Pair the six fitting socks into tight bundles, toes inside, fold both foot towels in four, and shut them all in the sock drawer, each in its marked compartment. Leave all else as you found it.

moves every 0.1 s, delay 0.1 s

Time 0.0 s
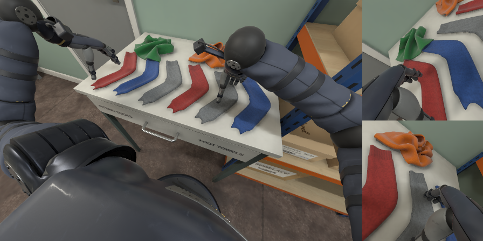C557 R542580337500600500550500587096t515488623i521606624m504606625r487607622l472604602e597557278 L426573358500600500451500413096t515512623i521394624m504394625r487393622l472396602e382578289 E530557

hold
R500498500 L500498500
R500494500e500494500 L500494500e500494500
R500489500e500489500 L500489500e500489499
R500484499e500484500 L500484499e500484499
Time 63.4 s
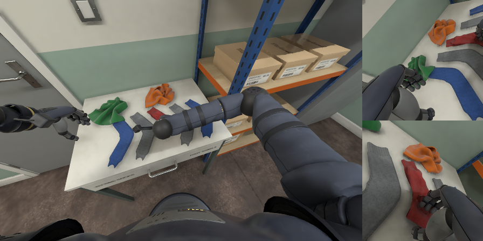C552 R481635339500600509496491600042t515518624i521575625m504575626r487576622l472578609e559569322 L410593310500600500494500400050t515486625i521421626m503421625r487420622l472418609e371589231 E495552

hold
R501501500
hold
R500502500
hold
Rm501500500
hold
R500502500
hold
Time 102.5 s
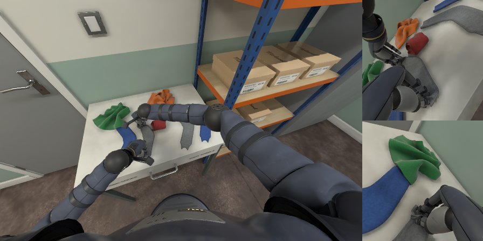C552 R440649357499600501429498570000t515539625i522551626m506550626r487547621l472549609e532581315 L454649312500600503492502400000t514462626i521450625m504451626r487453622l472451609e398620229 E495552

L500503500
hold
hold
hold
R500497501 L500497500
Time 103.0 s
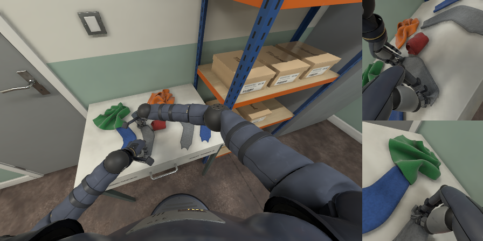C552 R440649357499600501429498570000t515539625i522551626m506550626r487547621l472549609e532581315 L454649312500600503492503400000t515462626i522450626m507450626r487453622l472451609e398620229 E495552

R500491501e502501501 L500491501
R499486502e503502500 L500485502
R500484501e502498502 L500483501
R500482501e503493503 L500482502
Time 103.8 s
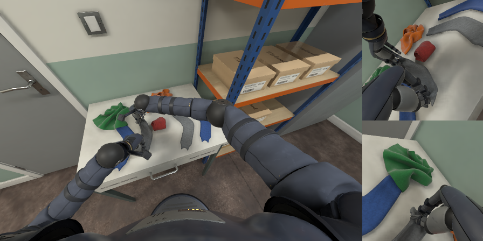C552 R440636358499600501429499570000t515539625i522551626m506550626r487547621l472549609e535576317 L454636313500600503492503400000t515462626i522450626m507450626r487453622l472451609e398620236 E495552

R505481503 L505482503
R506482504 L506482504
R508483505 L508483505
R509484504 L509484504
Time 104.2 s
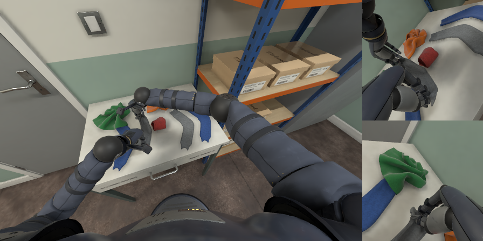C552 R443628360499600501429499570000t515539625i522551626m506550626r487547621l472549609e538572319 L457628314500600502492502400000t515462626i522450626m507450626r487453622l472451609e402621244 E495552

R509486504e509488505 L509485504
R509487504e510489504 L509487504
R508488503 L508489503
R505493502 L505493502
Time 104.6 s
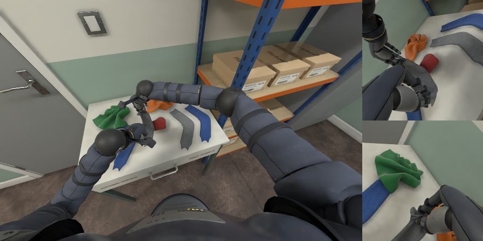C552 R447622361499600501429499570000t515539625i522551626m506550626r487547621l472549609e542567321 L460622316500600502492502400000t515462626i522450626m507450626r487453622l472451609e406622252 E495552

hold
hold
hold
hold
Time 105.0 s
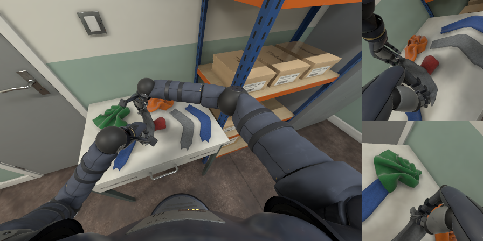C552 R447621362499600501429499570000t515539625i522551626m506550626r487547621l472549609e542567321 L461621316500600502492502400000t515462626i522450626m507450626r487453622l472451609e407622253 E495552

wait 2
R507500501 L507500501
R514500503500501500500 L513500503500501500500
R519499505 L517500504
R520499505 L518500503
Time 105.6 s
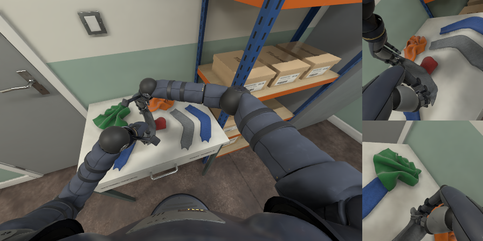C552 R451621363499600501430499571000t515539625i522551626m506550626r487547621l472549609e547567322 L465621317500600502491502400000t515462626i522450626m507450626r487453622l472451609e411623256 E495552

R519500504 L518500503
R519500504500501500500 L518500503500501500500
R519500505 L518500504
R520500505 L519499505
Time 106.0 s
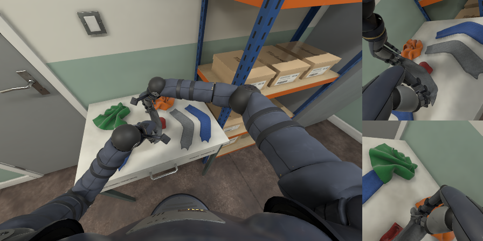C552 R459621365499600501430498572000t515539625i522551626m506550626r487547621l472549609e555567323 L472621319500600502491502400000t515462626i522450626m507450626r487453622l472451609e417624261 E495552

R521500505 L519500504500501500500
R521500506500501500500 L519500504
R520500506 L519500504
R520500505500501500500 L520500504500501500500
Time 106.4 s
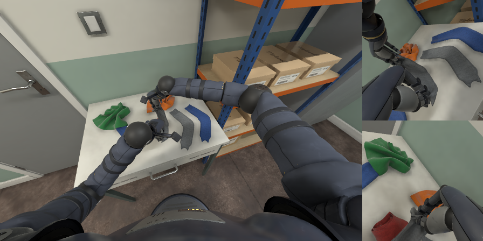C552 R468621367499600501431498572000t515539625i522551626m506550626r487547621l472549609e563567322 L481621321500600502490502401000t515462626i522450626m507450626r487453622l472451609e424624266 E495552

R520500505 L520500505e512498511
R520500506500501500500 L520500505501501500500e507494514
R520501506 L519500505e503492517
R520501505 L518500505500501499500e502490519
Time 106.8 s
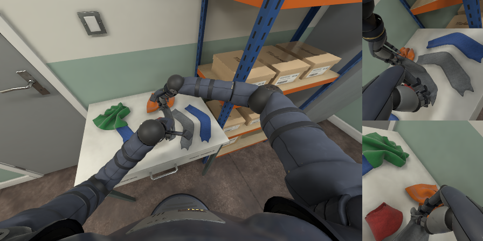C552 R477621370499600501432498573000t515539625i522551626m506550626r487547621l472549609e570567322 L489622323499600503488503401000t515462626i522450626m507450626r487453622l472451609e428622272 E495552

R520500506500501500500 L518501505e502489518
R519500506 L518501505500501500500e503488518
R518500505500501500500 L518500504e504488518
R518501505 L518500504500501500500e504488517
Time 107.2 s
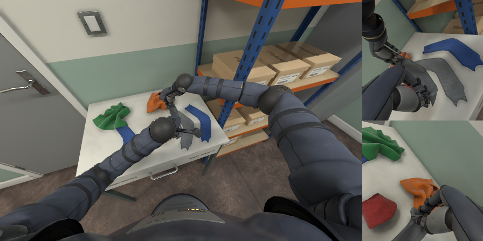C552 R486622372498600501433498574000t515539625i522551626m506550626r487547621l472549609e577566320 L497622325500600503487503401000t515462626i522450626m507450626r487453622l472451609e430617280 E495552

R518502506 L518502505e505488516
R518505506 L518504506e508493511
R519509506 L518509506
R519513506 L519513506
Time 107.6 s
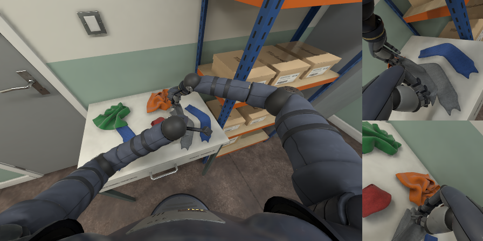C552 R494623375498600501433498574000t515539625i522551626m506550626r487547621l472549609e582567319 L505623328500600503487503401000t515462626i522450626m507450626r487453622l472451609e434614285 E495552

R517517506 L517517506
R514519506 L514519505
R509519504 L509519503
R505518502 L505518501
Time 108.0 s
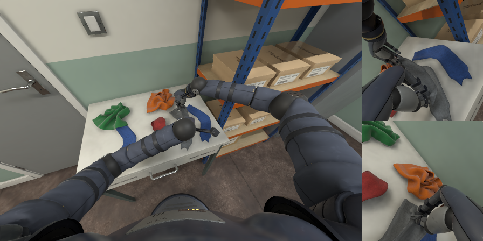C552 R501631377499600501433498574000t515539625i522551626m506550626r487547621l472549609e585570317 L512631330500600502487502401000t515462626i522450626m507450626r487453622l472451609e437615284 E495552

R501518500 L500518500
R498519499 L497519499
R496518499 L496518499
R495517498 L495516499
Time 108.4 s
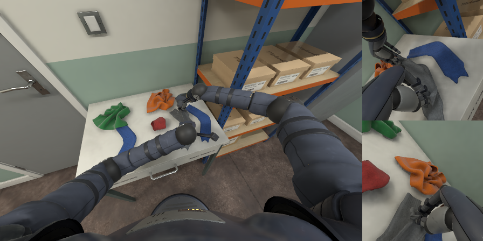C552 R501640377499600501433498574000t515539625i522551626m506550626r487547621l472549609e584575316 L512640330500600503487503401000t515462626i522450626m507450626r487453622l472451609e436618280 E495552

R493515498 L494515498e490502495
R493513497 L493514497
R492513497 L492513497
R492511497 L493511497
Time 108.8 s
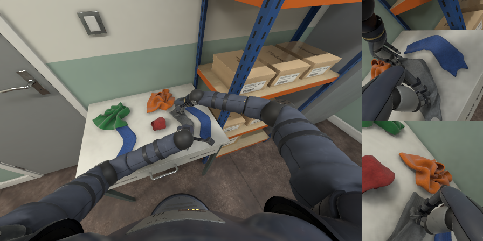C552 R498645377499600501433498574000t515539625i522551626m506550626r487547621l472549609e580578316 L510646329500600503487503401000t515462626i522450626m507450626r487453622l472451609e431619278 E495552

R495506498 L495507498
hold
hold
hold
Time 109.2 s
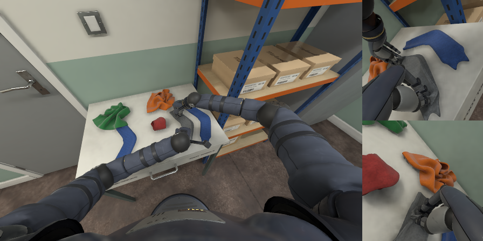C552 R496648376499600501433498574000t515539625i522551626m506550626r487547621l472549609e579579317 L508648329500600503487503401000t515462626i522450626m507450626r487453622l472451609e430620276 E495552

R499500501t504533483i497480491m499491495r500503501l500502500 L500499498t505464482i497517492m498510495r500497500l499498500
R498500502t502512494i499500499m498505499r500509501l498511502 L500499497t502487494i499498499m497495499r499486502l497489502
R498500502t500488499i499516500m498518500r499524501l499523501 L499500497t500515499i500477501m499475500r498470501l499471501
R498500502t500478500i499523499m499521500r499527501l501524500 L499501497t500528500i499474501m499471500r499471500l501472500
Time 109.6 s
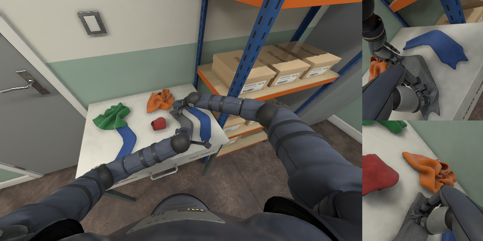C552 R496648377499600501433498574002t515540623i521556626m505557625r487558622l470561611e578579317 L508648328500600503487503401003t515460624i522443626m505441626r486438624l469437612e430620276 E495552

R498500502t500473501i499522499m499515500r501517499l502514499 L500500496t500531500i499479499m499478499r501481498
R498500502t500486500i500512499m500511499r501508499l502508499 L500500496501500500500t500515499i499487498m499490499r502492498l502491498
R498500502t500496500m500506500l501504499 L500500497i500494499r501497499
R498500502t500501500r500501500 L499500497
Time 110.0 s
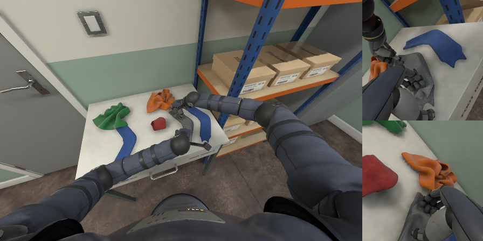C552 R495648377499600501433498574045t515516624i521577625m504575625r487577622l473578610e577579317 L508648326500600504487504401054t515488624i521419625m504419625r487419621l472417609e429620275 E495552

R498500502 L499500497
R498500502i500499500 L499500497500500499500
R498499502 L500500496
R498499502 L500500496501500500500
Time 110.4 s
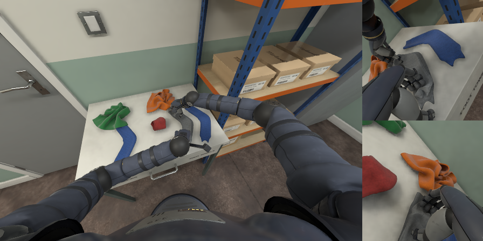C552 R494648378499600501433498574044t515517624i521576625m504576625r487577622l473579609e576579317 L507648325501600504487504401055t515488624i521419625m504419625r487418621l472416609e429621274 E495552

R498500502 L499500497
R498500502 L499500497
R498500502 L500500497
R498500502 L500500497
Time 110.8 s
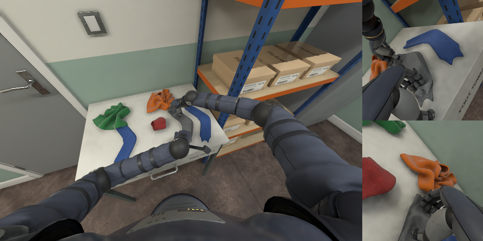C552 R493648379499600501433498574044t515517624i521576625m504576625r487577622l473579609e575579318 L507648324500600505487505401055t515488624i521418625m504419625r487418621l472416609e428621273 E495552

R498500502 L500500497
R498500502 L499500497
L499500498501500500500
L500500499
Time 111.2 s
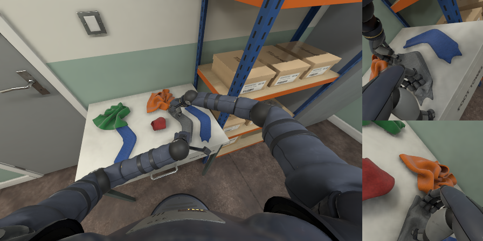C552 R492648380499600501433498574044t515517624i521576625m504576625r487577622l473579609e573579318 L507648323500600505487505401055t515488624i521418625m504419625r487418621l472416609e428621273 E495552

hold
hold
R500489500
R500478500
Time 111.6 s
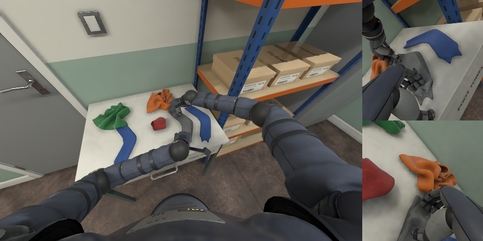C552 R492646380499600501433498574044t515517624i521576625m504576625r487577622l473579609e574578318 L507648322500600505487505401055t515488624i521418625m504419625r487418621l472416609e428621273 E495552

R500473500
R501475499
R502478500500501500500
R504483499
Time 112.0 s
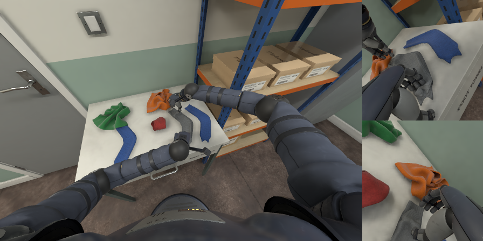C552 R493635380498600502434498575044t515517624i521576625m504576625r487577622l473579609e576573319 L507648322500600505487505401055t515488624i521418625m504419625r487418621l472416609e428621273 E495552

R508485495
R515486491499501499500
R522487488
R528488485
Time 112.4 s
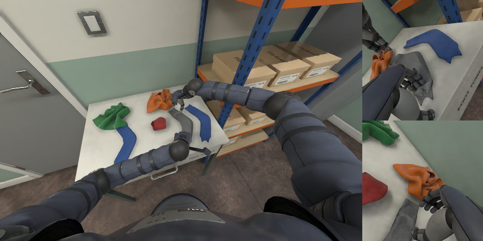C552 R499629377499600501434499576044t515517624i521576625m504576625r487577622l473579609e584569318 L507648322501600505487505401055t515488624i521418625m504419625r487418621l472416609e428621273 E495552

R533489483
R535490481499501500500
R536491479499501499500
R535491479499501499500
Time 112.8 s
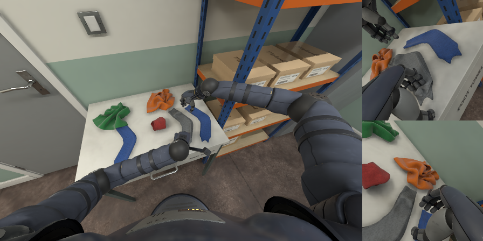C552 R514625368500600501435499576044t515517624i521576625m504576625r487577622l473579609e600566311 L507648322501600505487505401055t515488624i521418625m504419625r487418621l472416609e428621273 E495552

R532490480
R529490481499502500500
R527491482499504500500
R527491482499504499500
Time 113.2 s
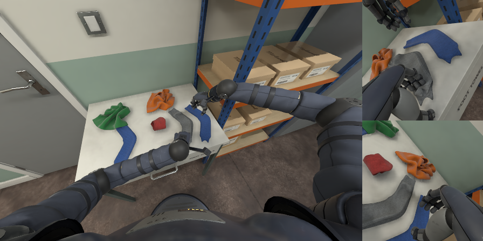C552 R527621360500600500438500579044t515517624i521576625m504576625r487577622l473579609e613563302 L507648323501600505487505401055t515488624i521418625m504419625r487418621l472416609e428621273 E495552

R526491482500504499500
R525491481500504500500
R524492481499503500500
R523493482499503500500
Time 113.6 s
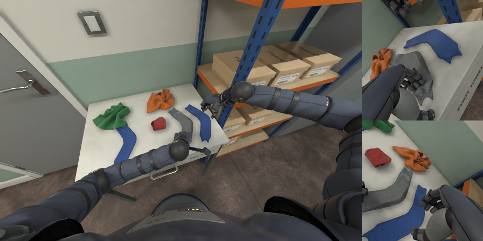C552 R539617352500600500443500582044t515517624i521576625m504576625r487577622l473579609e622561292 L507648323501600505487505401055t515488624i521418625m504419625r487418621l472416609e428621273 E495552

R522494482500504500500
R521494482500504500500
R520494483499503500500
R519495484499502500500
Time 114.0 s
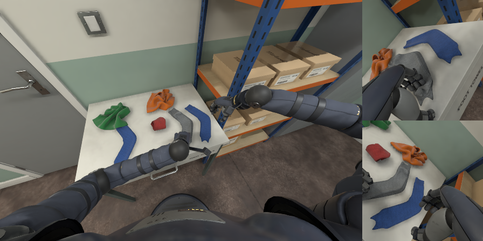C552 R548614344500600500447500585044t515517624i521576625m504576625r487577622l473579609e630559281 L507648323501600505487505401055t515488624i521418625m504419625r487418621l472416609e428621273 E495552

R518495485500503500500
R516496486500503500500
R509498491
hold
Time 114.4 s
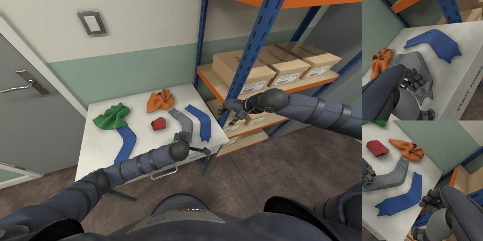C552 R555612339500600500450499587044t515517624i521576625m504576625r487577622l473579609e634557273 L507648323500600505487505401055t515488624i521418625m504419625r487418621l472416609e428621273 E495552

hold
hold
L500497501
L500495503500501499500
